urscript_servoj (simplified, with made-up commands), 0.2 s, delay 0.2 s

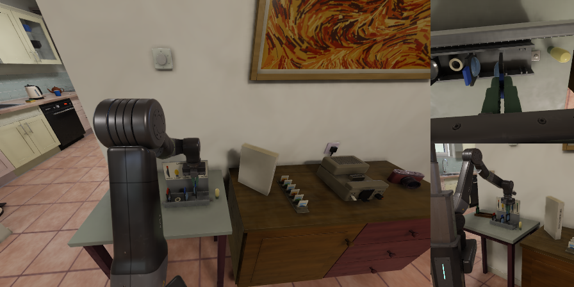R joints 41 34 85 0 62 -3, 384 -373 136, 0 0 -100, -62 -78 0, 5. Torso joints 445. Base. Camera -102 -64 679, 64 -60 -47, -68 -73 0
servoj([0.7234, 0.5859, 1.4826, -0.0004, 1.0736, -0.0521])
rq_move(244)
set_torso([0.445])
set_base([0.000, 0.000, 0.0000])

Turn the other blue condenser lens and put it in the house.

servoj([0.7275, 0.6035, 1.4916, 0.0000, 1.0472, -0.0572])
rq_move(255)
